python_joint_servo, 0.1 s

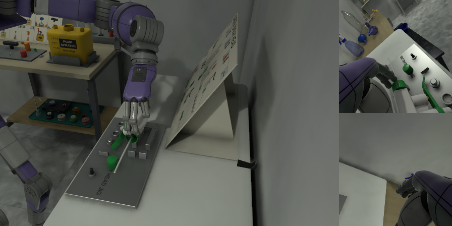R joints 138 41 -63 92 -101 107 -134, 520 -185 416, 0 0 -100, 100 0 0, 96, tips 15 -12 123, 21 106 124, 4 106 125, -13 107 122. L joints 98 43 -68 83 94 -64 -39, 589 139 83, 9 2 -100, -33 94 -1, 86, tips 15 5 124, 24 -99 125, 6 -94 125, -10 -40 66. Torso joints 428. Camera 950 -343 508, -41 72 -56, 86 51 3
right.servo_j([2.415, 0.720, -1.097, 1.599, -1.766, 1.870, -2.338])
right.gripper.move(0.096)
right.move_thumb(0.015, -0.012, 0.123)
right.move_index(0.021, 0.106, 0.124)
right.move_middle(0.004, 0.106, 0.125)
right.move_ring(-0.013, 0.107, 0.122)
left.servo_j([1.719, 0.752, -1.195, 1.448, 1.643, -1.112, -0.685])
left.gripper.move(0.086)
left.move_thumb(0.015, 0.005, 0.124)
left.move_index(0.024, -0.099, 0.125)
left.move_middle(0.006, -0.094, 0.125)
left.move_ring(-0.010, -0.040, 0.066)
torso.move(0.428)

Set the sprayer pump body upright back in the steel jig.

right.servo_j([2.416, 0.720, -1.097, 1.599, -1.766, 1.871, -2.339])
left.servo_j([1.705, 0.848, -1.217, 1.682, 1.475, -1.008, -0.567])
left.gripper.move(0.072)
left.move_thumb(0.015, -0.007, 0.125)
left.move_index(0.023, -0.093, 0.126)
left.move_middle(0.006, -0.086, 0.125)
